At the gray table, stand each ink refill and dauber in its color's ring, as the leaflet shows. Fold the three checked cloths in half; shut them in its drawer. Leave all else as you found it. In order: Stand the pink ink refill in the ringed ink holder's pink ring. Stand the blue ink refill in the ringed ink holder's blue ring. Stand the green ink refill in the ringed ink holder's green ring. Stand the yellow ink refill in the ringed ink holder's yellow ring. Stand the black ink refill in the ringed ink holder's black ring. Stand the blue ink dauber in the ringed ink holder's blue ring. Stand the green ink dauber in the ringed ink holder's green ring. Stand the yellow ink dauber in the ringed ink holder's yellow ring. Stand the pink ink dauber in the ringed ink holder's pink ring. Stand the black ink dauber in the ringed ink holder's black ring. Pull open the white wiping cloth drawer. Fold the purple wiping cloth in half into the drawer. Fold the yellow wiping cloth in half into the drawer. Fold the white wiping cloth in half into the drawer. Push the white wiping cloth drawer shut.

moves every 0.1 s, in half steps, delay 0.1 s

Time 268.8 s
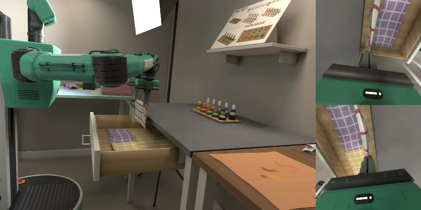C510 R488546496500600500594500534002e462501408 L472546541500600501406500467002e417500614

R497558499e500522496 L495558498
R497552499e498518501 L497552499
R496544500500500500500e499518496 L497546499
R496532500 L497534499
R497520499 L496520500
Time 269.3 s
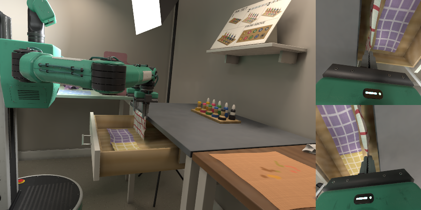C510 R488561495500600500594500534002e462507407 L472561540500600501406500467002e418508614

R497508499 L496506501
hold
L498498501
hold
hold
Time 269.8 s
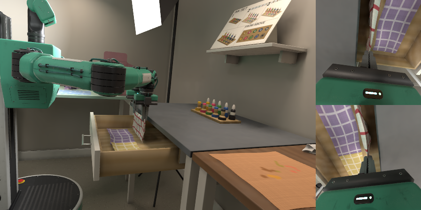C510 R488563495500600500594500534002e461509406 L472562540500600501406500467002e417510615

hold
hold
hold
hold
R497496503 L497498503
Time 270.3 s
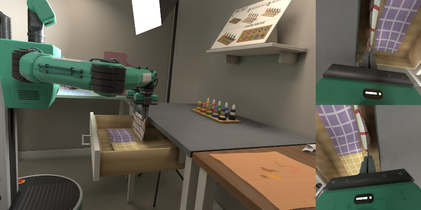C510 R488563495500600500594500534002e461508406 L472562540500600501406500467002e417510615

hold
hold
hold
hold
hold
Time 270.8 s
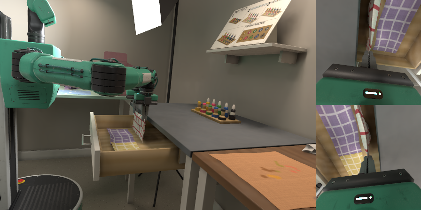C510 R488562495500600500594500534002e462508407 L472562541500600501406500467002e417510615

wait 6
R494502500 L494502500
R489506498 L489506498
R483512496 L483512496
R481516494 L481516494
R478518493 L476518494e496508506
R476518492 L476518492e496508506
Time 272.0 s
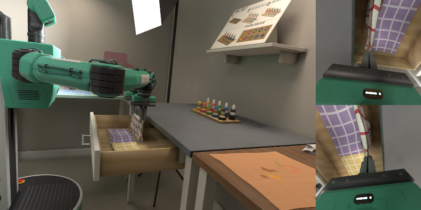C510 R485565494500600500594500534002e461510405 L469565540500600501406501467002e417512615

R474518493 L474518493e496510506
R474518493 L474518493
R476516492 L476516492
R475516490 L476516492498500501500
R473516491 L474518493
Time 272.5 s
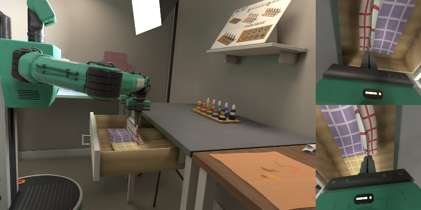C510 R479570492500600500594500534002e459512402 L463570537500600501406501467002e416514616

R474516493 L472518494
R476516492 L474516493
R476518492 L476516492
R474518493 L474518493
R474516493 L474518493
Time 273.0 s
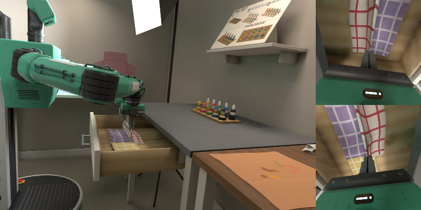C510 R473575490500600500594500534002e457514399 L456575535500600500406500467002e415518617

R474516493 L474516493
R475518490 L474516493
R475518490 L474518493
R474516493 L474518493
R474516493 L476516492
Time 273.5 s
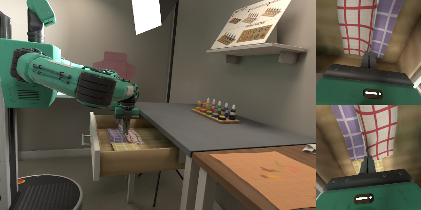C510 R466581488500600500594500534002e455516396 L450581533500600500406500467002e414521618

R474516493 L476516492
R475516490e495502493 L473518491e501504497
R475516490 L474518493e499508498
R478514491 L476514494e499508498
R479512495 L479510495e499508498
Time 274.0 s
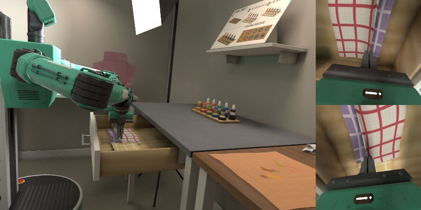C510 R460586485500600500594500534002e453518394 L444586531500600500406500467002e414523617

R483508496 L483508496e499510498
R490506497 L489506498
R493502498 L494502500
hold
R498498501
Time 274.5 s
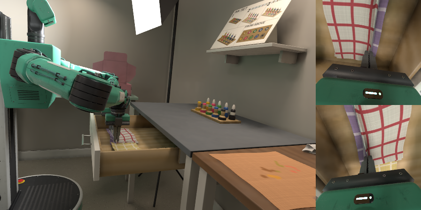C510 R456588484500600500594500534002e453519393 L440588529500600500406500467002e414525617

hold
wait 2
R498494501 L498496501
R497492499500500500514 L496494501500500500514
R495492498 L493492498
R490494497500500500525 L490494497500500500521
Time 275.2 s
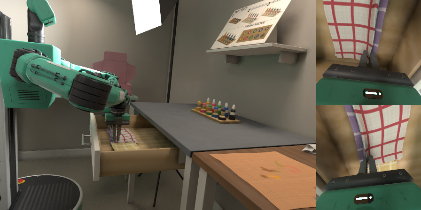C510 R456587484500600500594500534016e452519393 L440587530500600500406500467016e414525617

R489496498 L489496498
R489496498500500500514 L489496498500500500514
R489494498 L489494498
R490490497 L490490497
R490484497 L490484497
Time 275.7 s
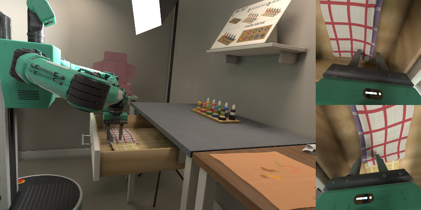C510 R454586483500600500594500534046e452519392 L438586529500600500406500467046e414525617

R490476497 L490478497
R491464499 L491464499
R494452500 L494452500
R499438503 L498438501
R503428503 L503430503
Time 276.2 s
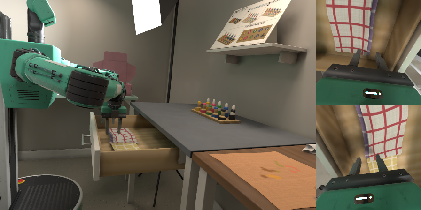C510 R452579483500600500594500533046e451516391 L436579528500600500406500467046e415521617

R510422505e506462504 L510422505
R515420507 L515420507
R519422510 L520424507
R519430510 L521430509
R518444508 L518444508
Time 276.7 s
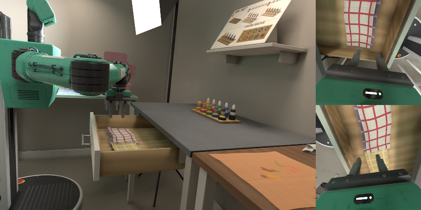C510 R456557484500600500594500533046e453507392 L440557529500600500406500467046e416510618

R515460507 L515460507e502472499
R508478505 L508480503
hold
hold
hold
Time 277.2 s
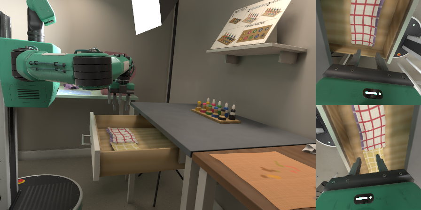C510 R459550485500600500594500533046e454503393 L443550530500600500406500467046e416504618

B499500500
B491499500
B477497500
B462494500
B451493500
B446492500
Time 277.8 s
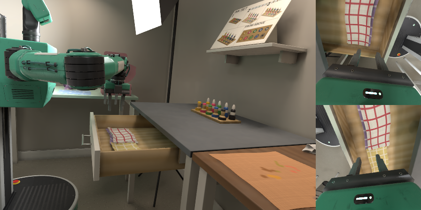C510 R452550481500600500594500533046e446503389 L436551526500600500406500467046e408504613

B447493500
B455494500
B468495500
B483497500
hold
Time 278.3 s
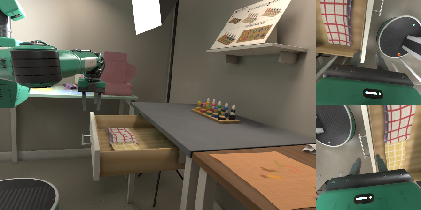C510 R430550470501600501594499533046e424503378 L413550515500600500406500467046e386505602

hold
hold
hold
hold
hold
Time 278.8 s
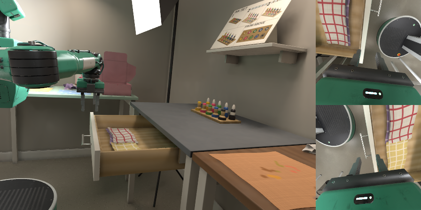C510 R428550469500600500594500533046e423503377 L412550514500600500406500467046e385504601

hold
R491508499500500496497e498514494
R484520497503500490500
R476534494505500485494
R472542494506500483491
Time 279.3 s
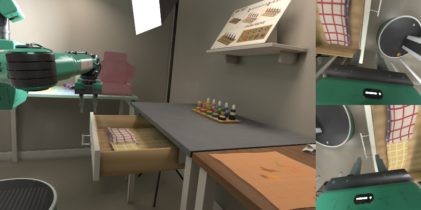C510 R427553468503600501594496533043e422505376 L412551514500600500406500467046e385506601

R469552492507500480500
R473558495507500480497
R480560497507500480500
R489562500507500480500
R496558500507500480500
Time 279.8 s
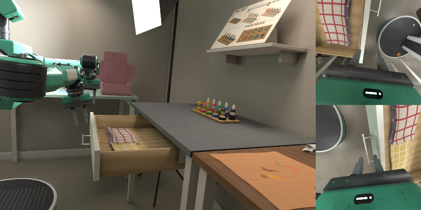C510 R420567467521597507592478533031e418512371 L412550514500600500406500467046e385505601

R501548502507500485500
R501534502505500490500
R501522502502500493500
R499510503500500496500
hold
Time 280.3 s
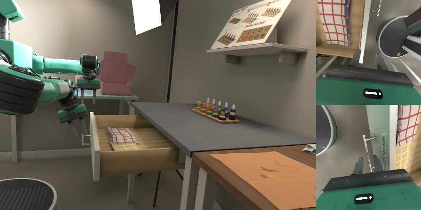C510 R420578467533594512588465531031e416519370 L412550514500600500406500467046e385505601

hold
hold
R500502500
R503508501
R503514501e501502504
R503518503e503502503
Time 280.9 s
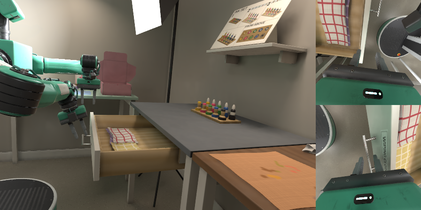C510 R421580467534593512588464531031e416520370 L412550514500600500406500467046e385505601

R505518502
R505520502
R505518502
R505514502
R503510501
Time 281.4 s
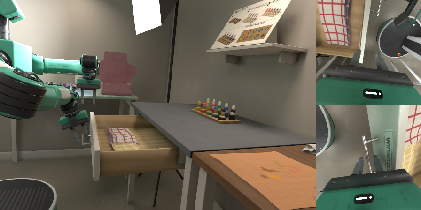C510 R423586467534593512588464531031e417521370 L412550514500600500406500467046e385505601

R501506502
hold
hold
hold
R498498501500500500496
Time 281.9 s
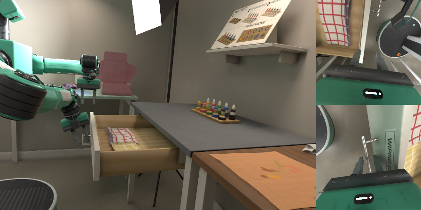C510 R423587468534593512588464531031e417522371 L412550514500600500406500467046e385505601

hold
R498498501500500500496
hold
R498498501500500500496
hold
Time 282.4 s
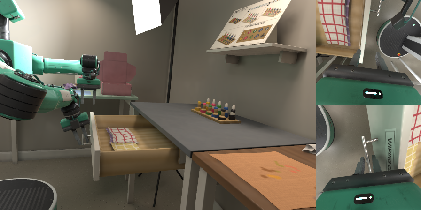C510 R423587468533593512588464531023e416522371 L412550514500600500406500467046e385505601

R498498501499500498496
hold
R498498501500500500496
hold
R498498501500500500497
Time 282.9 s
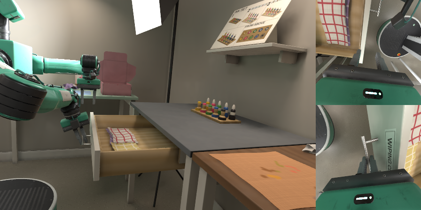C510 R423587467534593512588464531011e417522371 L412550514500600500406500467046e385505601

hold
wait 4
R506498504501500497500
R515498507
R526498512502502493500
R535498514503502490500
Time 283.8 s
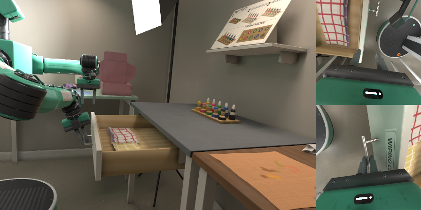C510 R425587468534593512588463532010e417522371 L412550514500600500406500467046e385505601

R539498517505500490500
R541498517505502490500
R541498517503502490500
R541498519503502490500
R541498517505502490500
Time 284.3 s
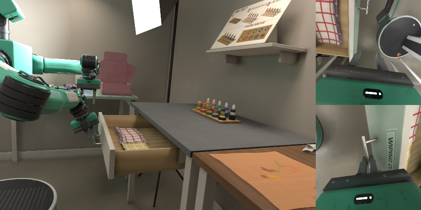C510 R436587472543589515584455530010e418523373 L412550514500600500406500467046e385505601

R539498517505502490500e509500512
R539498517503502490500e511498513
R541498517503502490500e511498513
R541498517505502490500e508502510
R541498517505502490500e507508512
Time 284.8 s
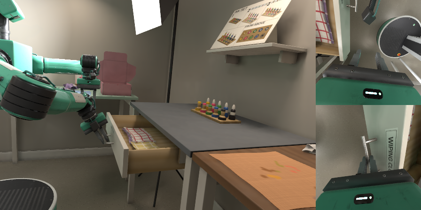C510 R447587476550585518580447529010e420523376 L412550514500600500406500467046e385505601

R541498517503502490500e508510516
R539498517503502490500e509506514
R539498517503502492500
R539498517504502494500
R539498517502502495500
